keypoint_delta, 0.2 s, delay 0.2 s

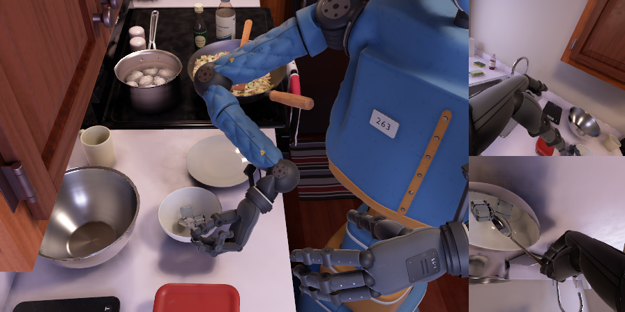R -75 799 549, -94 -9 -33, 8 88 -47, 0, tips 17 40 123, 24 54 124, 6 53 124, -14 43 56. L 128 504 342, -64 49 59, 71 9 70, 96, tips 17 13 122, 29 -106 124, 6 -107 125, -18 -107 121. Camera 909, 0 71 70, 100 0 0

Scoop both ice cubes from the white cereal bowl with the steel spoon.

R508507516506483495505483494t504522491i498482491m500493496r500500500 L500500500500500500500500500
